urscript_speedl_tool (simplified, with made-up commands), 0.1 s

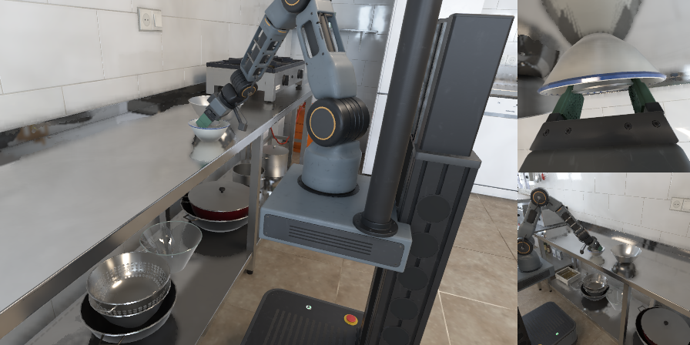R -157 294 1129, -64 74 22, -32 1 -95, 73. Camera 1031, 2 39 92, 100 -6 0

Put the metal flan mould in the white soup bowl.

speedl(in_tool([0.000, 0.000, 0.000, 0.00, 0.00, 0.00]), a=5)
rq_move(28)
